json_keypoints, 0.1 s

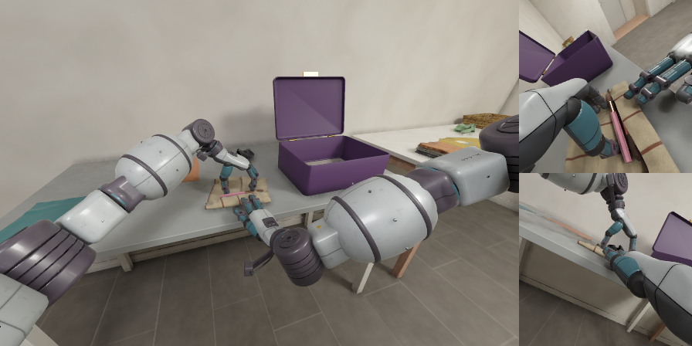R 706 -128 749, 46 11 -88, 89 -2 46, 35, tips 73 128 92, 38 178 119, 6 189 125. L 892 -121 821, 1 -3 -100, -3 100 -3, 79, tips 21 -9 153, 30 -108 155, 6 -108 155. Base. Head -16 28. Camera 278 -25 1212, 85 -24 -47, -28 -96 0
{"right": {"points": [651.2, -141.8, 855.2, 681.6, -127.6, 736.8, 730.5, -128.7, 762.0], "thumb": [72.6, 128.0, 91.7], "index": [37.6, 177.5, 119.3], "middle": [6.4, 189.5, 124.8]}, "left": {"points": [891.0, -117.6, 941.2, 890.8, -71.8, 819.8, 893.5, -170.3, 822.7], "thumb": [21.3, -8.7, 153.1], "index": [30.0, -107.6, 154.7], "middle": [5.6, -107.7, 154.6]}, "base": [0.0, 0.0, 0.000], "head": [-0.281, 0.485]}

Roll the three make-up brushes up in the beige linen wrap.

{"right": {"points": [652.0, -141.9, 854.9, 682.2, -127.6, 736.5, 730.6, -128.7, 761.2], "thumb": [72.1, 128.2, 91.7], "index": [37.5, 177.1, 119.7], "middle": [6.4, 187.6, 127.8]}, "left": {"points": [891.1, -117.6, 941.0, 890.9, -71.8, 819.6, 893.5, -170.5, 822.5], "thumb": [21.4, -8.5, 153.1], "index": [30.0, -107.8, 154.7], "middle": [5.6, -107.9, 154.6]}, "base": [0.1, 0.1, 0.000]}
